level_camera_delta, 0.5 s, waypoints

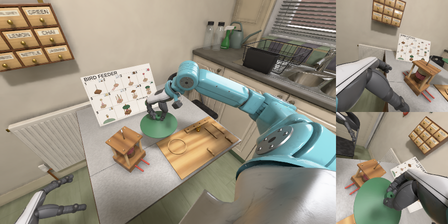R -43 380 414, 0 100 1, -92 -1 40, 16, tips 15 28 124, 22 58 125, 4 61 125. L -294 473 165, 58 57 58, 71 0 -71, 96, tips 15 12 123, 21 -106 124, 4 -106 125. Base. Head -45 41. Camera 1369, 0 65 76, 100 0 0

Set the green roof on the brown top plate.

R397456468502486502485t500513497i499493498m501494498 L500500500500500500500 B500500500 E500500
